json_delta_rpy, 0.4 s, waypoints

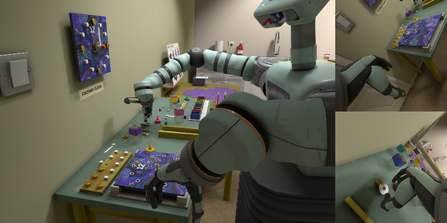R 598 -303 23, -1 0 -100, -4 -100 0, 22, tips 13 15 90, 13 64 91, 5 37 62. L 418 395 143, -1 0 -100, -86 50 0, 66, tips 12 0 104, 17 -79 105, 3 -79 105. Base. Camera 399 702 430, 9 -94 -34, -100 -10 -1

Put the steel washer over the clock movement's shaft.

{"right": {"position": {"x": 1.7, "y": -4.0, "z": -28.3}, "rotation": {"roll": -0.1, "pitch": -0.6, "yaw": -0.4}, "thumb": {"thumb_x": 0.0, "thumb_y": -0.1, "thumb_z": 0.0}, "index": {"index_x": -0.3, "index_y": -0.1, "index_z": 0.0}, "middle": {"middle_x": 0.0, "middle_y": 0.2, "middle_z": 0.6}}, "left": {"position": {"x": 0.1, "y": 0.2, "z": -0.1}, "grip": 0.83, "thumb": {"thumb_x": 0.2, "thumb_y": 0.0, "thumb_z": 0.0}, "index": {"index_x": 0.1, "index_y": -0.1, "index_z": 0.0}, "middle": {"middle_x": 0.0, "middle_y": -0.2, "middle_z": 0.0}}, "base": {"forward": 0.0, "left": -0.1, "turn_left": 0.0}}
